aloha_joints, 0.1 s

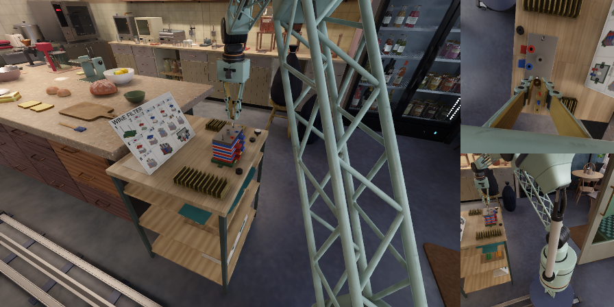R joints 5 35 80 -1 64 35, 887 -72 1055, 2 -1 -100, 63 77 0, 19. Torso joints 21. Base. Head -16 37. Camera 62 186 1466, 77 -23 -60, -28 -96 0
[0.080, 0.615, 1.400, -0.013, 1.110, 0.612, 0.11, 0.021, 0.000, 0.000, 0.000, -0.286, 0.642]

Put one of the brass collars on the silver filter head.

[0.082, 0.627, 1.401, -0.004, 1.112, 0.606, 0.09, 0.021, 0.000, 0.000, 0.000, -0.284, 0.643]
